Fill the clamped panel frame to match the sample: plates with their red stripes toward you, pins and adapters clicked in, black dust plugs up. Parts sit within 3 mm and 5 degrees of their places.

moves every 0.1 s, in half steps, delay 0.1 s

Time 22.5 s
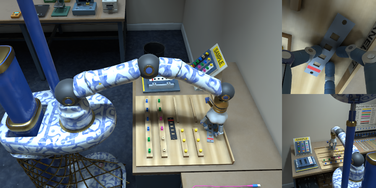C545 R581734422500600500598500479027t500478645i517512644m483512644e504645432

R500492500
R500478500
R497462503500502500500
R491448514500512500500
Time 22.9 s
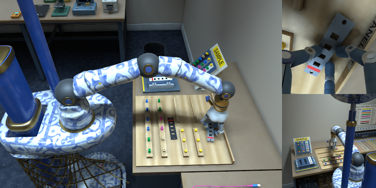C545 R580729423500600500598500478026t500478645i517511644m483511644e503642433

R483442530500522500500
R467452556500528500500
R453468579500532500500
R447482589500534500500
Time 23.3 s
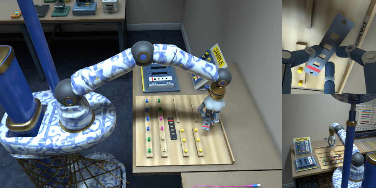C545 R574719434500600500591500459026t500478645i517511644m483511644e496630441

R446492591500534500500
R446498593500534500500
R446500593499534502500e459478562
R446500593501534503500e458482559
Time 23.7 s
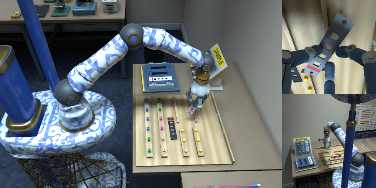C545 R561718454501600499577499436026t500478645i517511644m483511644e487622455

R446498593502534501500
R446500591500534500500
R446500591500534500500
R446500591502536501500
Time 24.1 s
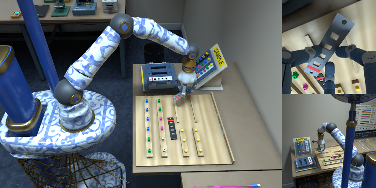C545 R551718472501600499560499420026t500478645i517511644m483511644e479620464

R444498592501536503500
R446498593499534502500
R446500591500534500500
R448502587502532501500
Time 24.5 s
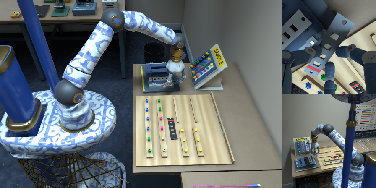C545 R539718493500600499537499407026t500478645i517511644m483511644e470619474

R451502584502530501500
R456502576500528500500
R460504564500524500500
R469506551502520501500e474516527
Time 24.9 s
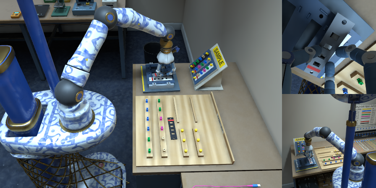C545 R528719511500600499515499401026t500478645i517511644m483511644e461620482

R477508541502516501500e481516523
R485514524500510500500
R494516511500504500500
R499510504
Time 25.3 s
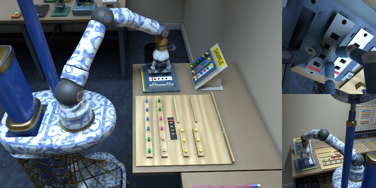C545 R524722518500600500504500400026t500478645i517511644m483511644e457624487

R500502500
hold
hold
R501506498500502500500
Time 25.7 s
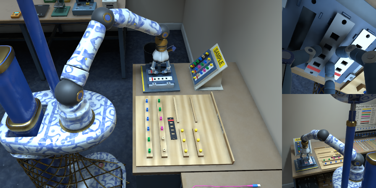C545 R524722518500600500504500400026t500478645i517511644m483511644e457624487

R501512498
R500514500
R500510500
hold
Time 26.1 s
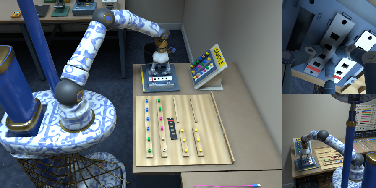C545 R524725518500600500504500400026t500478645i517511644m483511644e458625488

hold
Rt500503499i499498500
Rt500501500i502499501m498499501
Rt500495501i506502502m493502502
Rt500492501i509504502m490504502
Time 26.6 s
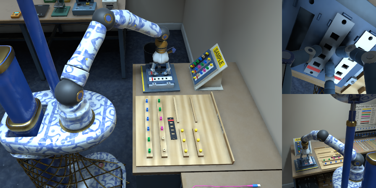C545 R524725518500600500504500400027t500478646i518511645m483511645e458625488

Rt500491501i508504501
R500502500t500492501
Rt500497500
Rt500500501
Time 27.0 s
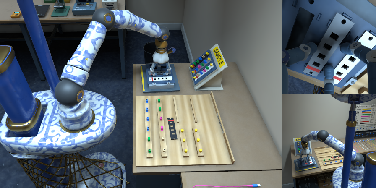C545 R524725518500600500504500400046t500468647i526515646m473515646e458626488

Rt500501500
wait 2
R500482500t500506500i496498500m504498500
R500466494t500512500i491495500m509495500
R503472467500496500500t500512500i490494500m510494500
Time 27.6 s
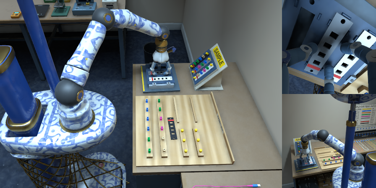C545 R524722518500600500504500400041t500472647i525515646m475515646e458625487

R508486437500490500500t500513500i490494500m510494500
R512492413500486500500t500505500i491495500m509495500
R512496400500484500500t500505500i496498500m504498500
R514498397499482502500t500502499
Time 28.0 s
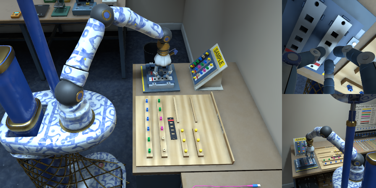C545 R526719500500600501513501401014t500485647i513508647m487508647e459616479

R514498395497482501500t500507498i495497497m505497497
R514498395498482499500t500501500i498499500m502499500
R514498397500484500500t500502499i496498498m504498498
R514500395499484502500t500505497i493496496m507496496
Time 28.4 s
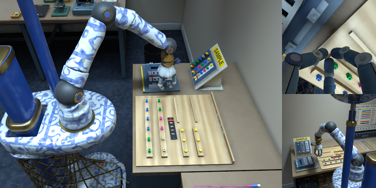C545 R529719477500600501527501404008t500489646i510506646m490506646e463609468

R514500395497482501500t500498501i501500501m499500501e520488461
R512500396498484499500e518490462
R512500394498484499500t500496502
R513500398500484500500i502501501
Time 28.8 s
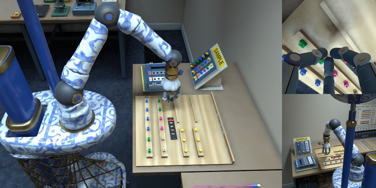C545 R532719456500600500538500407008t500488646i510506646m490506646e466607461

R512500407499484502500
R511502417497486501500
R509506427498488499500
R508508441500490500500
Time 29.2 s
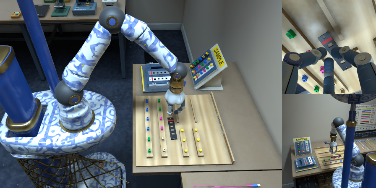C545 R534720437500600500548500412010t500487647i511506646m489506646e472606451

R505510455500494500500
R503516473498496499500
R501518490
hold
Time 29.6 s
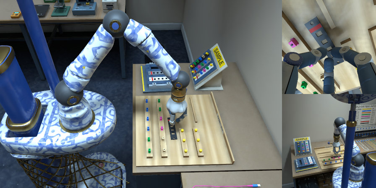C545 R535723428500600500552500415010t500487647i511506646m489506646e476607447

R500502500
hold
hold
R499514497
R498528495
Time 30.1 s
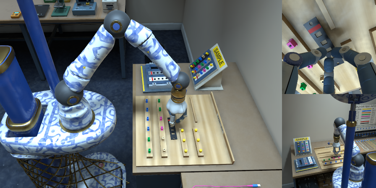C545 R535724428500600499552499415010t500487647i511506646m489506646e477609447

R499536496
R501536498
R500530500
R500520500
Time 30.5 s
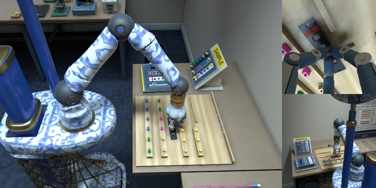C545 R535732428500600499552500415010t500487647i511506646m489506646e481612446

R506510502
R511502504
R515500505
R513500505m499501500
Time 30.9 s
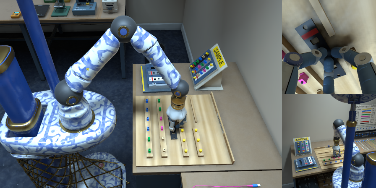C545 R537733428500600499552499415009t500488646i511506646m489505646e482614447

R508496503
R504492501t500498501m500502501
R500484500t500499500m500501500
R498478499
